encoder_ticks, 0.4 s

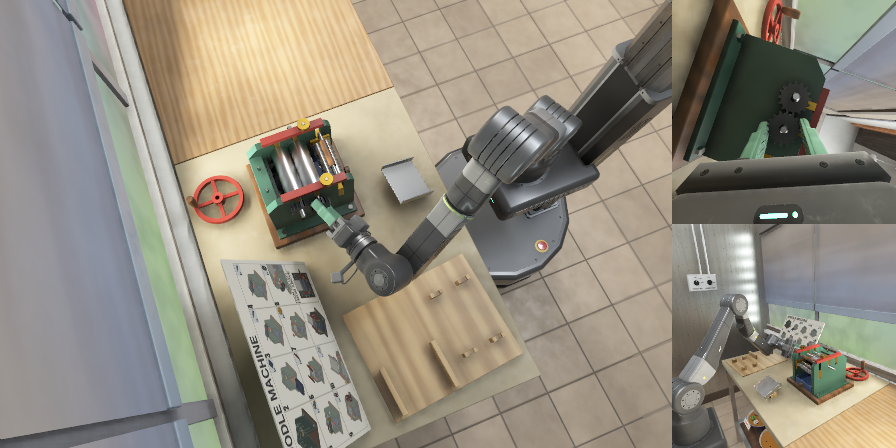R joints -22 51 87 -82 86 24, 648 -7 141, 32 -94 -15, 42 0 91, 45. Torso joints 291. Base. Camera 729 362 1144, -9 -30 -95, -93 37 -3
1795,2625,3039,1119,3025,2326,45,291,0,0,2048

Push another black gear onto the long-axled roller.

1807,2621,3047,1109,3018,2329,35,291,0,0,2048
